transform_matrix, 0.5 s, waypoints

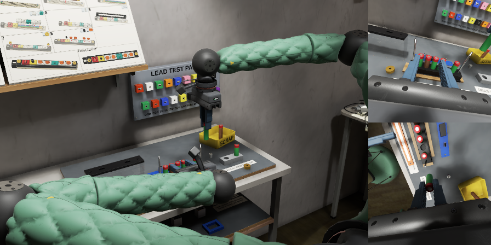R 734 -123 187, 0 0 -100, 98 -19 0, 16. L 691 24 106, 97 -17 -17, -18 -98 0, 41. Camera -71 626 656, 72 -58 -39, -64 -77 -3
right matrix: 0.186 0.983 0.004 0.734 0.983 -0.186 0.003 -0.123 0.004 0.003 -1.000 0.187; gripper: 0.016
left matrix: 0.171 -0.178 0.969 0.691 -0.034 -0.984 -0.175 0.024 0.985 -0.003 -0.174 0.106; gripper: 0.041

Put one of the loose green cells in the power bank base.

right matrix: 0.173 0.985 -0.001 0.741 0.985 -0.173 0.002 -0.053 0.002 -0.001 -1.000 0.164; gripper: 0.012
left matrix: 0.168 -0.177 0.970 0.690 -0.033 -0.984 -0.173 0.025 0.985 -0.003 -0.172 0.106
